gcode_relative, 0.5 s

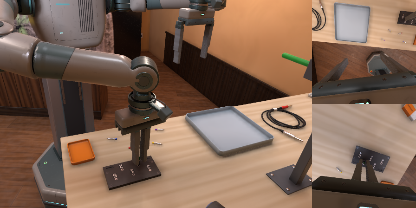R 698 -53 38, 0 0 -100, -7 -100 0, 14. L 538 272 246, 0 0 -100, 0 -100 0, 128. Camera 1105 -337 499, -68 55 -49, 60 80 7

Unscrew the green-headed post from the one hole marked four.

T1 G91 G1 X-0.4 Y-0.2 Z-1.1 A0.0 B-0.4 C-61.0 S13.9
T2 G91 G1 X0.0 Y-0.1 Z0.0
